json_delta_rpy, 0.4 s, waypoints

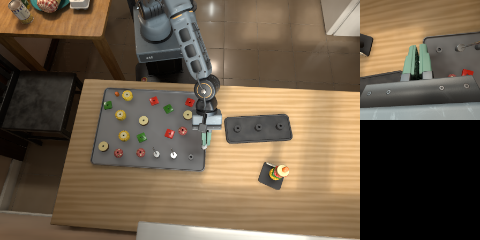R 656 136 1040, 70 -9 -71, -12 -99 0, 4. Camera 882 50 1865, -35 1 -94, 12 99 -4

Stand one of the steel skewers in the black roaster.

{"arm": {"position": {"x": -51.7, "y": 137.8, "z": -0.9}, "rotation": {"roll": 0.2, "pitch": -0.3, "yaw": 2.5}, "grip": 0.00}}
